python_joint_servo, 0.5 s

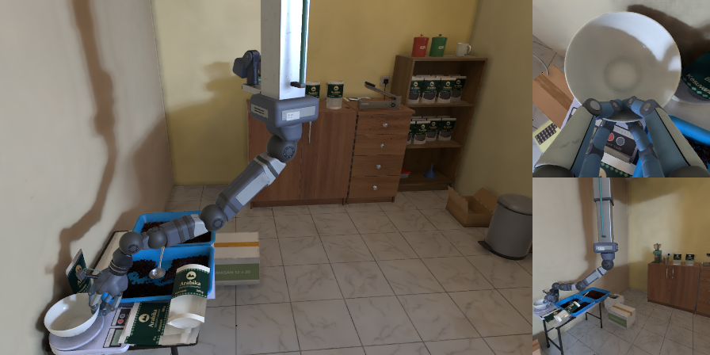R joints -88 47 48 1 -62 135, 32 677 86, 3 55 -83, 67 -63 -39, 3, tips 0 -6 145, 7 1 146, -2 13 144, -13 0 144. Torso joints 64. Base. Camera -908 630 912, 77 -48 -42, -53 -85 0
arm.servo_j([-1.529, 0.818, 0.846, 0.017, -1.081, 2.352])
arm.gripper.move(0.003)
arm.move_thumb(0.000, -0.006, 0.145)
arm.move_index(0.007, 0.001, 0.146)
arm.move_middle(-0.002, 0.013, 0.144)
arm.move_ring(-0.013, 0.000, 0.144)
torso.move(0.064)
base.move(0.000, 0.000, 0.000)

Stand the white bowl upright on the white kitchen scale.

arm.servo_j([-1.530, 0.826, 0.822, 0.019, -1.066, 2.351])
arm.gripper.move(0.008)
arm.move_thumb(0.000, -0.010, 0.145)
arm.move_index(0.011, 0.001, 0.145)
arm.move_middle(-0.001, 0.017, 0.144)
arm.move_ring(-0.017, 0.001, 0.145)
